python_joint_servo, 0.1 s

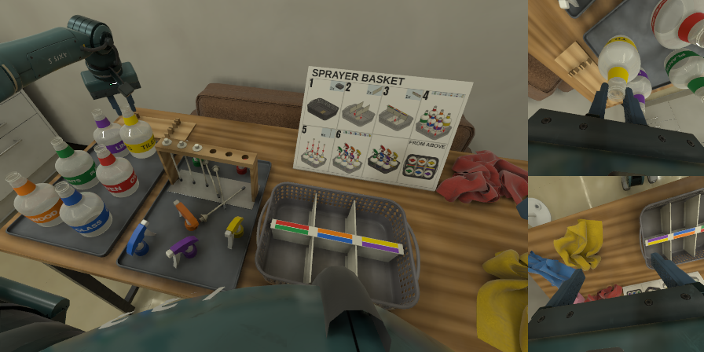R joints -18 123 23 120 -61 76 -142, 363 -314 1119, 0 0 -100, 0 100 0, 110. L joints 87 55 -92 53 -101 74 -133, 583 543 992, 19 21 -96, -73 69 1, 25. Torso joints 450. Base. Head 15 48. Camera 106 21 1377, 65 17 -74, 26 -97 0
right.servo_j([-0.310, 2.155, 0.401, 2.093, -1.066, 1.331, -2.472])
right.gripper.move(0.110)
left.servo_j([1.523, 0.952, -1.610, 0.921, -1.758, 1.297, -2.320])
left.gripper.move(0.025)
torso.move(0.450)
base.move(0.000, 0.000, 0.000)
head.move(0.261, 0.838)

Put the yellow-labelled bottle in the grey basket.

left.servo_j([1.628, 0.962, -1.585, 0.957, -1.758, 1.409, -2.398])
left.gripper.move(0.019)
